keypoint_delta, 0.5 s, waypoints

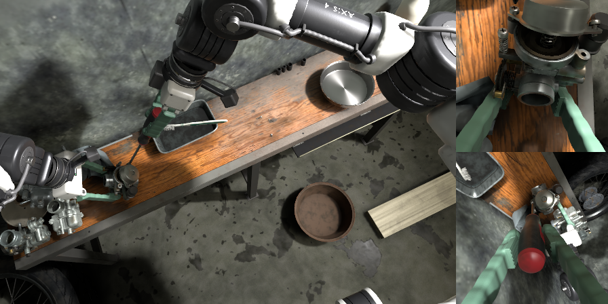R -180 561 288, -54 83 -14, 1 -16 -99, 26. L -344 778 217, 34 94 7, 21 0 -98, 42. Camera 805, -5 93 37, 100 5 0

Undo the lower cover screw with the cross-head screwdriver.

R504503500514503465484496537 L501504500498500508502500490
